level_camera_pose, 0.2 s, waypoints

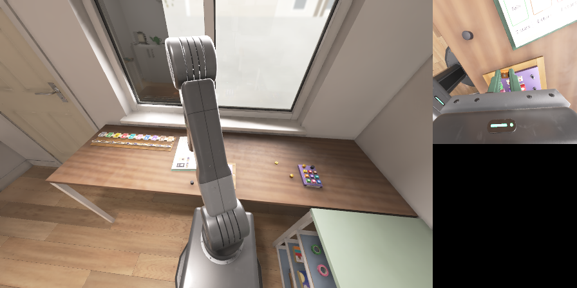R -32 672 480, -1 100 0, 34 1 94, 17. Base. Camera 739, 0 70 72, 100 0 0
R492668370499600500534501594017 B500500500

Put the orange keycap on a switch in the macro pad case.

R501669368499600500515501599000
